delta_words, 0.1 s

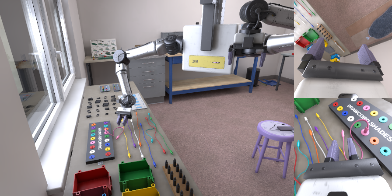R -183 571 1020, -23 45 -86, -96 1 27, 26. L 367 152 706, 0 100 0, 87 0 -49, 94. Base. Camera 634, -1 37 93, 100 4 0

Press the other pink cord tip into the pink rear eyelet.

R right 0 tipaway 0 L right 0 B500500500
